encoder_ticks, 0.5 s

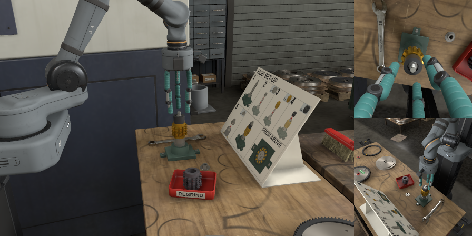R joints -43 28 21 105 -17 63 125, 508 203 179, 1 0 -100, 81 -59 0, 51. Torso joints 790. Base. Camera 352 -817 538, 13 92 -36, 99 -15 -2
1553,2362,2289,3240,1853,2764,3468,51,790,0,0,2048

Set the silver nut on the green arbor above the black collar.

1693,2266,2273,3183,1823,2858,2963,51,790,0,0,2048
